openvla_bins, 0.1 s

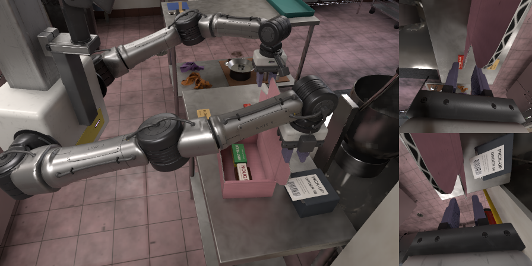R 237 53 703, 0 72 69, 100 -3 4, 28. L 221 -175 944, 0 73 69, -100 3 -4, 28. Base. Camera 778, 0 -73 -69

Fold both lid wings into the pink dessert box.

129 132 133 128 128 128 77 129 132 132 128 128 128 77 128 128 128
